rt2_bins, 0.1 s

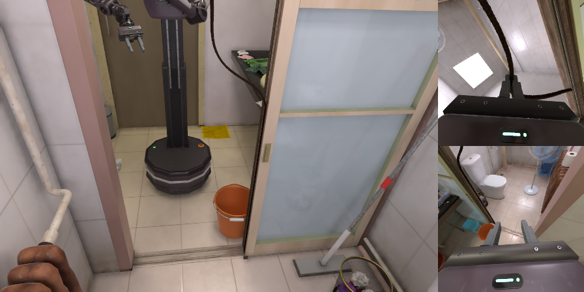R 431 -163 1168, 72 33 -61, 42 -91 0, 44. L 739 132 1492, 81 59 4, -50 65 57, 4. Camera 1818 22 1556, -82 13 -56, 13 99 4

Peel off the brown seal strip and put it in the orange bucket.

0 128 128 128 128 128 128 153 126 116 124 135 136 122 255
